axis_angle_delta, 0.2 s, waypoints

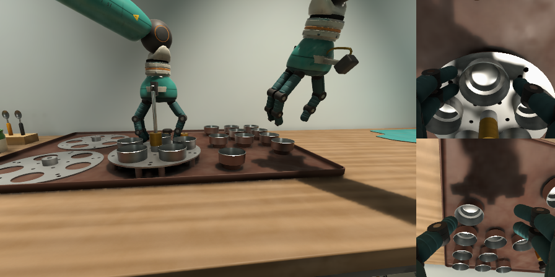R 623 71 108, 19 23 -95, -76 65 1, 66, tips 0 -42 146, 12 41 147, -12 41 147. L 546 373 48, -1 1 -100, 44 -90 -1, 64, tips 0 41 145, 12 -40 147, -12 -40 147. Base. Head 27 13. Camera 177 43 150, 87 45 -22, 46 -89 0

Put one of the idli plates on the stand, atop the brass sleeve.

right position: 4.0 1.0 -2.0; rotation: 0.70 -0.62 -0.34 7.4; gripper: 6.5; thumb: 0.0 0.0 0.0; index: 0.0 0.1 0.0; middle: 0.0 0.0 0.0
left position: 0.0 0.0 1.5; rotation: -0.93 0.35 -0.07 0.7; gripper: 6.5; thumb: 0.0 0.1 0.0; index: 0.0 -0.1 0.0; middle: 0.0 -0.1 0.0
base: 0.0 0.0 0.0
head: -0.1 -0.1
